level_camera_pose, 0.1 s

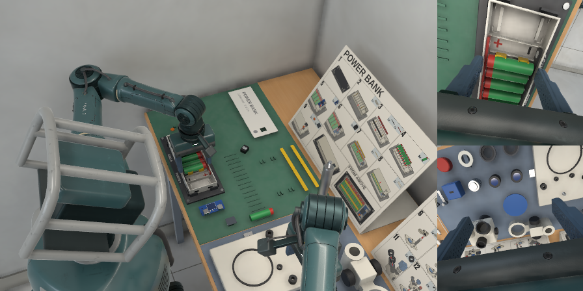R 154 855 415, 0 100 0, -36 0 93, 110. L -78 1078 864, 0 100 0, -93 0 -36, 73. Base. Camera 1125, -1 76 65, 100 1 0
R538714354500600500464500593110 L481769466500600500407500464073 B500500500

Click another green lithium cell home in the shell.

hold
